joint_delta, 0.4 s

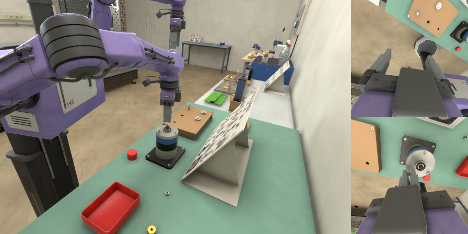R joints 119 6 69 90 93 89 -137, 444 60 154, 0 0 -100, 9 -100 0, 9. L joints 170 -11 -44 94 48 -104 -11, 393 437 384, 0 0 -100, 0 -100 0, 94. Torso joints 741. Base. Camera 562 -557 488, -12 88 -46, 98 17 7

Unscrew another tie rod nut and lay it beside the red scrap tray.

R561658465651503491918491 L500501500499500500500500 B500500500
